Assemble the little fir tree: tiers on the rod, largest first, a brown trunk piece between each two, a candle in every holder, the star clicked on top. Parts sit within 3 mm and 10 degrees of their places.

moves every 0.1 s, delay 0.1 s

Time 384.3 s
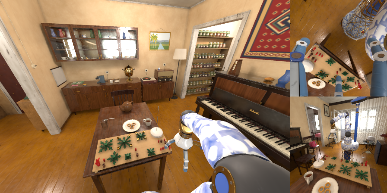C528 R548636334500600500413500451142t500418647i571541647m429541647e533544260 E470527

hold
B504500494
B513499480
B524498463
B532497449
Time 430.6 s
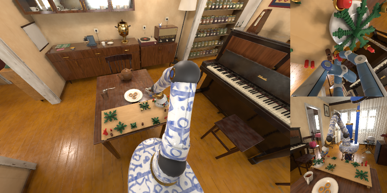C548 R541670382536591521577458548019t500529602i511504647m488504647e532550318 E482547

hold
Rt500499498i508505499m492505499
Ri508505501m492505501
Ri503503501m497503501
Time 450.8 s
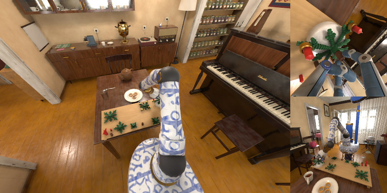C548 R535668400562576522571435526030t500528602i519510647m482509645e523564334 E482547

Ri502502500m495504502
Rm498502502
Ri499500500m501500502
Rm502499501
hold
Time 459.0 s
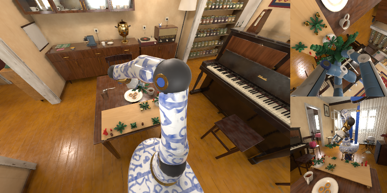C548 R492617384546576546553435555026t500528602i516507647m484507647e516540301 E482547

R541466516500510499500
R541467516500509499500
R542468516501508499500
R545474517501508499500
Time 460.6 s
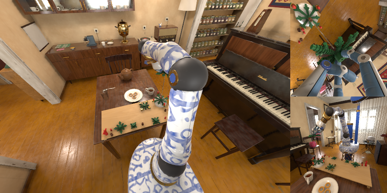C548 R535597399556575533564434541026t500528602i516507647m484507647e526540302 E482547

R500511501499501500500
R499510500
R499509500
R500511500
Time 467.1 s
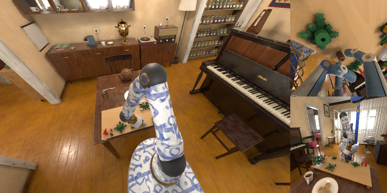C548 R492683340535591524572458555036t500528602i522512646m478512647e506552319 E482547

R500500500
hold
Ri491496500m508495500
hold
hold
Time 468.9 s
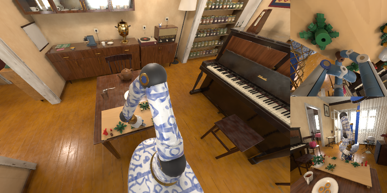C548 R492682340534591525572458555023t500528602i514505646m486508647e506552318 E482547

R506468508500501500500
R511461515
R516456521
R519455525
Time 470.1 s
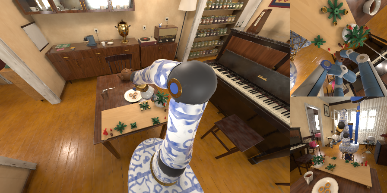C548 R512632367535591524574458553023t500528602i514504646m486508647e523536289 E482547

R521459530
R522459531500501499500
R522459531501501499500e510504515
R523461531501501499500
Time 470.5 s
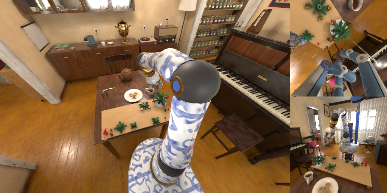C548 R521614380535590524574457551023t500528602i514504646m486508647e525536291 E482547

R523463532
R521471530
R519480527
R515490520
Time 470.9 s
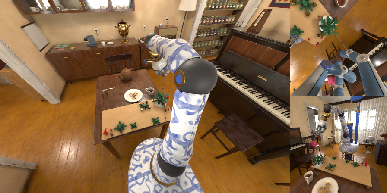C548 R531598393535590524575457551023t500528602i514504646m487509647e530539300 E482547

R509498514
R504501507
hold
hold
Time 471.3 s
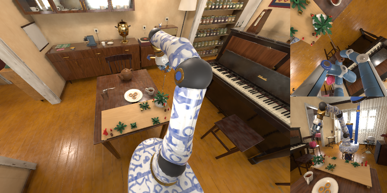C548 R535596399536590524575457551023t500528602i514504646m487509647e531542305 E482547

hold
R500505500
R500511500
R500513501
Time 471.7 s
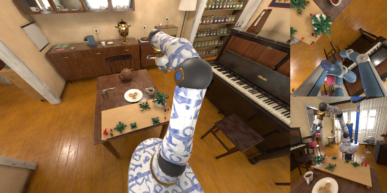C548 R535597399536590524574456551023t500528602i514504646m487509647e531542305 E482547

R499512501
R499511500500500499500
R500510500
R500513500
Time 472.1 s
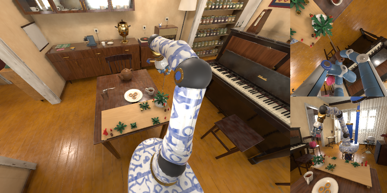C548 R535603400537590524574456550023t500528602i514504646m487509647e531542305 E482547

R500517499501500499500
R499516499505500494500
R499514499508501489500
R498515499509500486500
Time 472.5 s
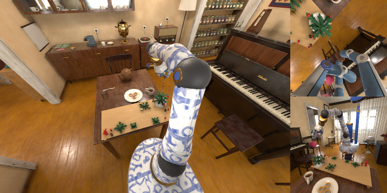C548 R535609400543586528571449548024t500528602i514504646m487509647e530542305 E482547

R498519500509500487500
R499533499506500492500e497504507
R499548500e501508516
R500556500501500499500e501512522
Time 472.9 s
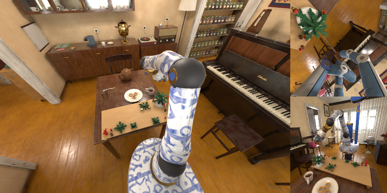C548 R535620400555576536563435542023t500528602i514504646m486509647e527542306 E482547

R500556500
R500553500
R500548500
R499538500500499500500
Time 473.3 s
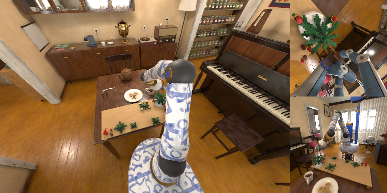C548 R535644400555575536562434542023t500528602i514504646m486509647e527548316 E482547

R500528499
R500517500
R500509500
R500504500
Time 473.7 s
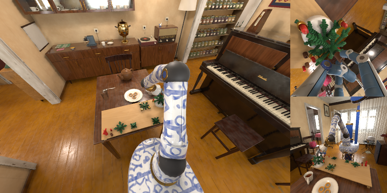C548 R535655400555575536562434542023t500528602i514504646m486509647e526552322 E482547

hold
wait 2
Ri508505498m491505499
Rm492505498
Rm492505498
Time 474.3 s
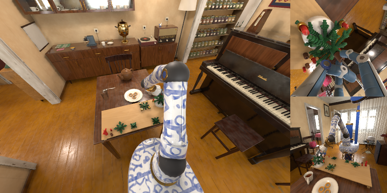C548 R535655400555575537562434542024t500528602i514505645m485509646e526553323 E482547

Ri510507501m493504500
Ri505505502m497501502
Ri502503502
Ri499501501m501499501
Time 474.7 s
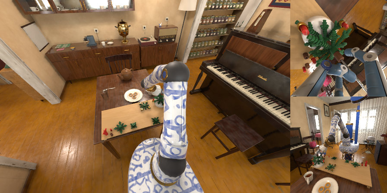C548 R535655400555575537562434542040t500528602i525512645m476515645e526553323 E482547

Ri498500501
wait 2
R496498497
R491496494
R482494489500502500500
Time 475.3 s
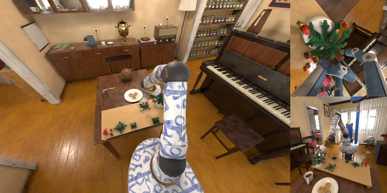C548 R534655399555575537562434542038t500528602i523513647m477514647e525553322 E482547

R474494486500504500500e492498498
R467499487500510500500
R464505489499515501500
R464511491499518501500
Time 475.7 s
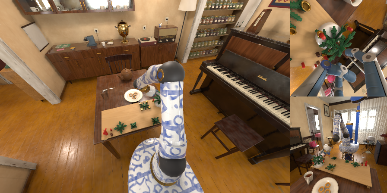C548 R522654394558575531566434535038t500528602i523513647m477514647e521553322 E482547

R467513493499519500500
R469516496499519500500
R470517497500518500500
R471518497500518501500
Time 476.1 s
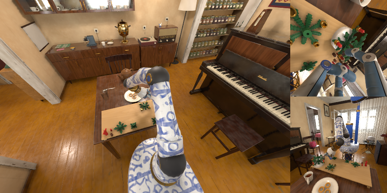C548 R508660391564576513574435516038t500528602i523513647m477514647e512562331 E482547

R471520497500517501500e482532518
R475523498500515501500
R480524498500511500500
R489519498500506500500
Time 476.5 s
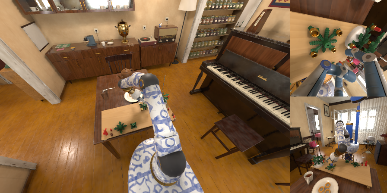C548 R497669389565576498576435498038t500528602i523513647m477514647e503576338 E482547

R496513499
R500506500
hold
hold
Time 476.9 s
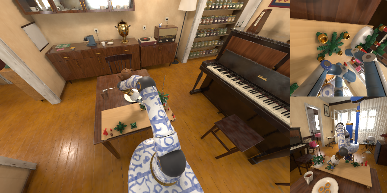C548 R495673389565576496576435496038t500528602i523513647m477514647e500582341 E482547

hold
R500505500
R501511500
R501517501501500500500
R501520501
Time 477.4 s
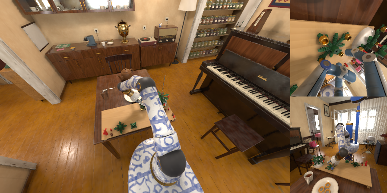C548 R495676389565576496576435496038t500528602i523513647m477514647e500583341 E482547

R500517500
R500510500
R500505500
hold
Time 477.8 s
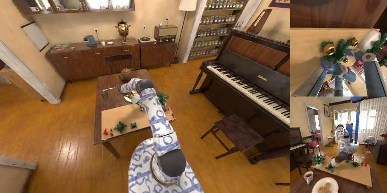C548 R495682389565576496576435495038t500528602i523513647m477514647e498587342 E482547

hold
hold
Ri492496500m508495500
hold
hold
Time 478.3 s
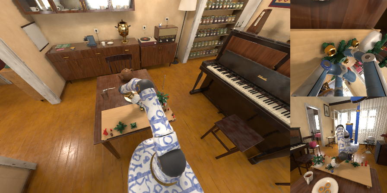C548 R495683389564576496576435495033t500528602i520511647m480512647e498587343 E482547

hold
Ri496498499m504497499
Ri494497498m506496498
Ri493497498m508496498
Ri491497497m509496497
Ri490497497m510496497
Ri489497496m510497496
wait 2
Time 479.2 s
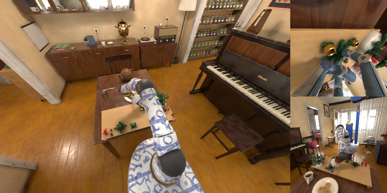C548 R495683389565576496576435495027t500528602i516508647m484508648e498587343 E482547

R500496500
R500490500
R502479499500499500500e508486496
R504470499500498500500
R509460498500495500500
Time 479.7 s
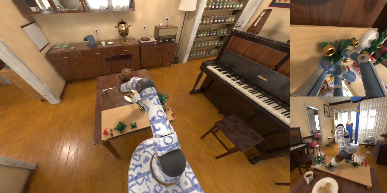C548 R495678389564576497576435496026t500528602i516507647m484507647e500584341 E482547

R513454496500492500500
R517451495500490500500
R519450495500489500500e521461476
R519450495499489499500
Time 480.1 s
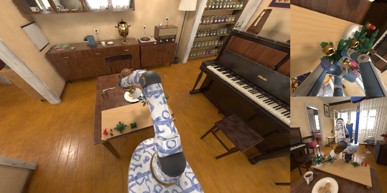C548 R501660388564577505577436504026t500528602i516507647m484507647e506568334 E482547

R520451494499488499500
R520452494500487499500
R520451494500486500500
R521451495500486500500
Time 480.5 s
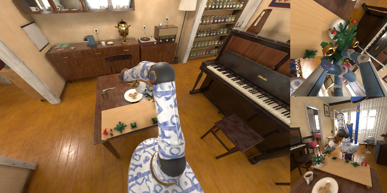C548 R509639386562576517574436518026t500528602i516507647m484507647e514551320 E482547

R522452495500487499500
R522452496500487499500
R522452499500487500500
R524453503500487500500
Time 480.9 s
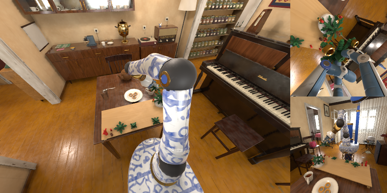C548 R518618384558576529569435533026t500528602i516507647m484507647e521540301 E482547

R525455507500488499500
R524464514500490499500
R522474520500492500500
R519486526500493500500
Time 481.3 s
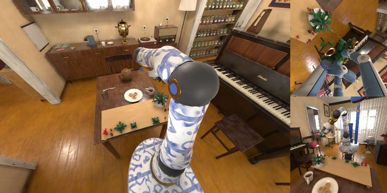C548 R528599387551576539562435545026t500528602i516507647m484507647e523536288 E482547

R515495527501494500500
R509501521501496499500
R505501513
R502500506501499500500
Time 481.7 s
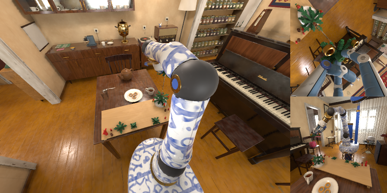C548 R534596397548577543558436550026t500528602i516507647m484507647e525537293 E482547

R501500502
hold
hold
R500505500e504501503
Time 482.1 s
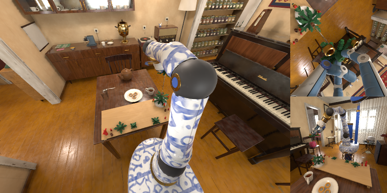C548 R535596399547576544558435550026t500528602i516507647m484507647e526537294 E482547

R500510500499501499500
R501512500
R499511500500501499500
R500509500
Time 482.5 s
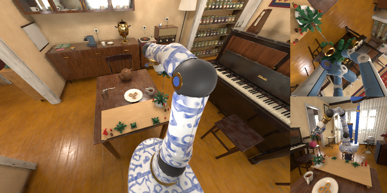C548 R535600399549576543557435550026t500528602i516507647m484507647e527538295 E482547

R501510500
R500516500
R499524500
R500536500
